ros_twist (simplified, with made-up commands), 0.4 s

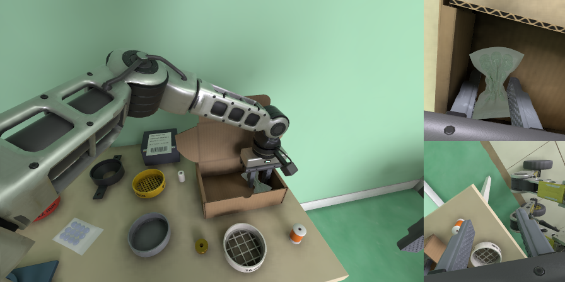R 279 -186 191, 0 -1 -100, -98 -20 0, 52. L 501 23 19, 0 0 -100, -53 85 0, 33. Base. Head 20 37. Camera 122 30 438, 75 27 -60, 34 -94 0

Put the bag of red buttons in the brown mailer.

right_twist: {linear: {x: 0.000, y: 0.000, z: 0.000}, angular: {x: 0.00, y: 0.00, z: 0.00}}
right_gripper: {position: 0.052}
left_twist: {linear: {x: -0.001, y: 0.003, z: 0.081}, angular: {x: 0.00, y: 0.00, z: 0.00}}
left_gripper: {position: 0.033}
cmd_vel: {linear: {x: 0.000, y: 0.000}, angular: {z: 0.000}}
head: {pan: 0.00, tilt: 0.00}
